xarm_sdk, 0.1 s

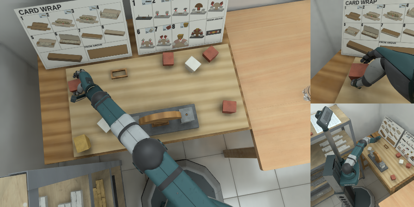R 390 737 55, -25 61 -75, 93 38 0, 65, tips 15 7 124, 21 86 125, 4 87 125. Base. Camera 216 297 1087, 21 7 -98, 35 -94 1
arm.set_servo_cartesian([390.1, 736.7, 55.1, 179.8, -41.2, 112.3])
arm.set_gripper_position(573)
arm.move_thumb(15.3, 6.6, 124.4)
arm.move_index(21.2, 86.0, 125.4)
arm.move_middle(4.2, 86.7, 125.1)
base.move(0.0, 0.0, 0.0)

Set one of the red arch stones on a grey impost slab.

arm.set_servo_cartesian([390.4, 736.0, 42.9, 179.8, -41.3, 112.3])
arm.set_gripper_position(494)
arm.move_thumb(15.3, 11.6, 124.4)
arm.move_index(21.2, 81.0, 125.4)
arm.move_middle(4.2, 81.7, 125.1)
base.move(-0.2, 0.0, 0.0)
